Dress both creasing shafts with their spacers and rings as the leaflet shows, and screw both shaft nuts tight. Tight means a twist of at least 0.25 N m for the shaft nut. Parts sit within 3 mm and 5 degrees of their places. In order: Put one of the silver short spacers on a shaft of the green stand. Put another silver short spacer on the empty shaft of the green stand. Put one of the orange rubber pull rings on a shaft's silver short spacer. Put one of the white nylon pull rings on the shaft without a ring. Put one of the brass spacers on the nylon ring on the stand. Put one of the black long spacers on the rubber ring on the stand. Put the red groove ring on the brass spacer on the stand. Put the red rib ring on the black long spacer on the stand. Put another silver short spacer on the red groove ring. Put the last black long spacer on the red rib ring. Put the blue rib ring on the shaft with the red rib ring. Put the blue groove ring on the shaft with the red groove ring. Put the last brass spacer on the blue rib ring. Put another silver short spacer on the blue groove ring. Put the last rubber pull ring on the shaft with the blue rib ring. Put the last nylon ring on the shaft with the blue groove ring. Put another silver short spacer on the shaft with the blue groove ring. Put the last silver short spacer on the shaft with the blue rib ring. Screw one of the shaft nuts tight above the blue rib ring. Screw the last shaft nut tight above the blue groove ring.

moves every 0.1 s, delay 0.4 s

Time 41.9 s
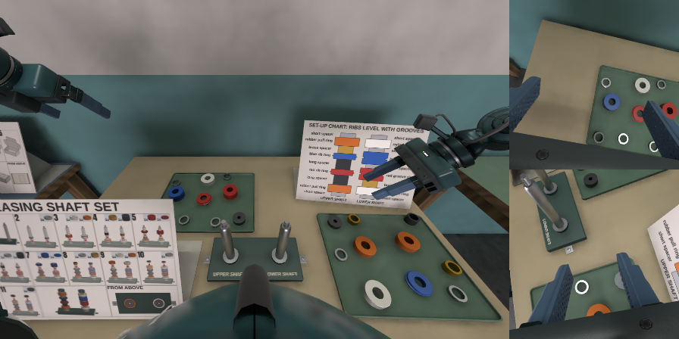C541 R566581318433574503505500600048e633542248 L395543348499579562600500501110e367528250 E500541

R499545482500485502500
R500539486499487502500
R501530491499490501500
R500517496500495500500
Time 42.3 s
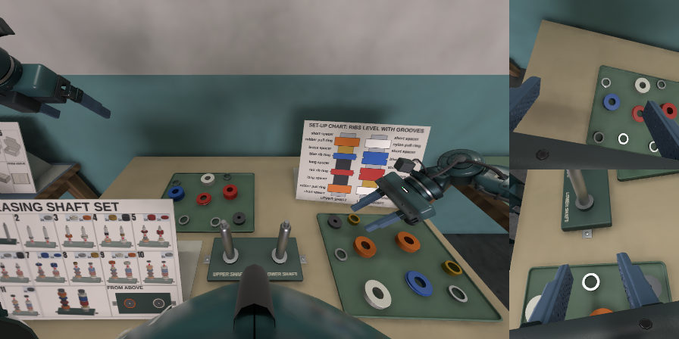C541 R564601310430570485479500598048e632546251 L395543348499579562600500501110e367527250 E500541

R500505499
hold
hold
R495513498
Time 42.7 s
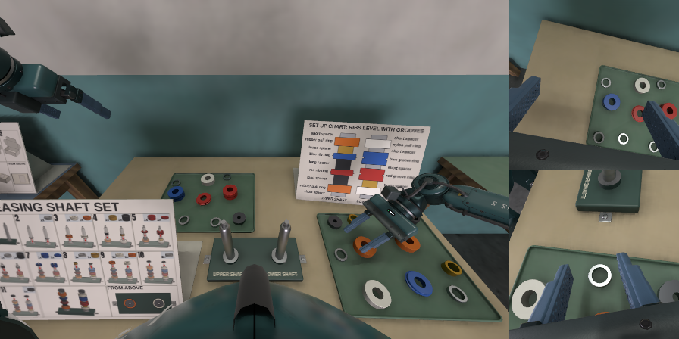C541 R564614305431568474465500594048e630550255 L395543348499579561600500501110e367528250 E500541

R490526497
R491531497500500499500
R495529498
R498524498
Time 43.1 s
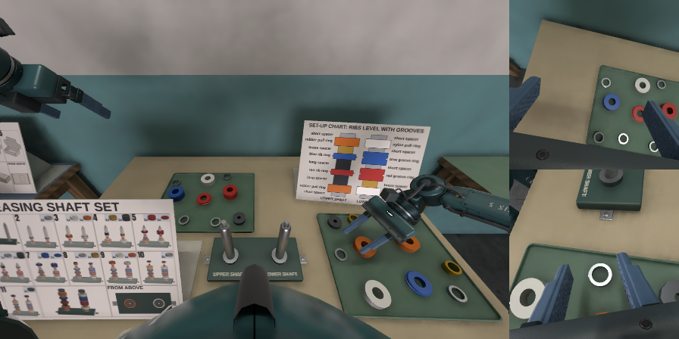C541 R564616305431568474465500594048e630551256 L395543348499579562600500501110e367528250 E500541

R499517499
R499510500
R500505500
R500502500
